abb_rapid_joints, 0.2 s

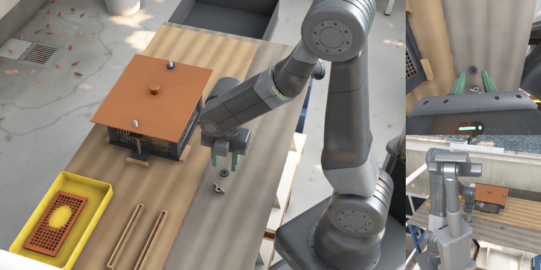R joints 57 23 114 0 43 85, 186 -313 891, 0 0 -100, -61 79 0, 38. Torso joints 418. Camera 689 357 1894, -37 -57 -73, -83 55 -1
MoveAbsJ [56.9,23.2,114.2,-0.1,42.7,85.3], vmax, fine, tool0;
g_MoveTo 38.3;
Set_torso [417.8];

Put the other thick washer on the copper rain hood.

MoveAbsJ [56.8,25.5,115.0,-0.1,39.6,85.4], vmax, fine, tool0;
